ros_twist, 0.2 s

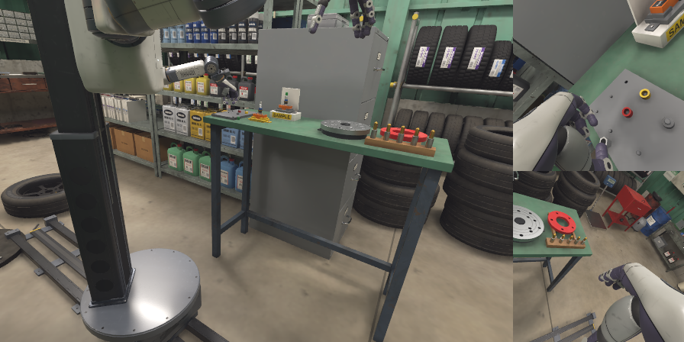R 556 -286 1214, 0 0 -100, 100 0 0, 96, tips 15 -12 123, 21 106 124, 4 106 125, -13 107 122, -28 104 102. L 416 516 924, 1 0 -100, -85 -53 -1, 15, tips 17 -26 106, 17 -68 108, 6 -43 74, -10 -41 66, -22 -39 60. Base. Camera 230 -903 1129, 22 90 -38, 97 -22 5

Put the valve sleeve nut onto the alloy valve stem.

right_twist: {linear: {x: 0.000, y: 0.000, z: 0.000}, angular: {x: 0.00, y: 0.00, z: 0.00}}
right_gripper: {position: 0.096}
right_thumb: {thumb_x: 0.000, thumb_y: 0.000, thumb_z: 0.000}
right_index: {index_x: 0.000, index_y: 0.000, index_z: 0.000}
right_middle: {middle_x: 0.000, middle_y: 0.000, middle_z: 0.000}
right_ring: {ring_x: 0.000, ring_y: 0.000, ring_z: 0.000}
right_little: {little_x: 0.000, little_y: 0.000, little_z: 0.000}
left_twist: {linear: {x: -0.006, y: 0.013, z: -0.002}, angular: {x: 0.01, y: -0.01, z: 0.08}}
left_gripper: {position: 0.016}
left_thumb: {thumb_x: 0.000, thumb_y: 0.000, thumb_z: 0.000}
left_index: {index_x: 0.000, index_y: 0.000, index_z: 0.000}
left_middle: {middle_x: 0.000, middle_y: 0.000, middle_z: 0.000}
left_ring: {ring_x: 0.000, ring_y: 0.000, ring_z: 0.000}
left_little: {little_x: 0.000, little_y: 0.000, little_z: 0.000}
cmd_vel: {linear: {x: 0.000, y: 0.000}, angular: {z: 0.00}}
